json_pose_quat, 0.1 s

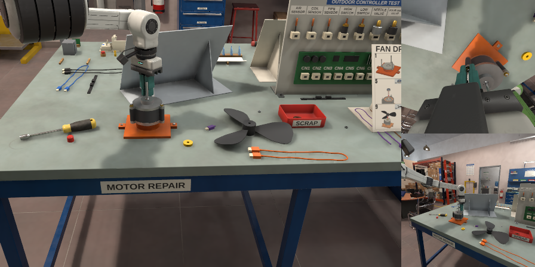R 864 -16 986, 0 0 -100, -49 -87 0, 9. Base. Camera -211 -298 1479, 86 8 -51, 11 -99 4
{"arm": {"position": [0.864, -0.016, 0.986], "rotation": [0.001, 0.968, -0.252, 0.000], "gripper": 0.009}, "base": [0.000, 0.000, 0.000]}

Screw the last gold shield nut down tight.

{"arm": {"position": [0.865, -0.017, 0.986], "rotation": [0.001, 0.882, -0.471, -0.001], "gripper": 0.000}}
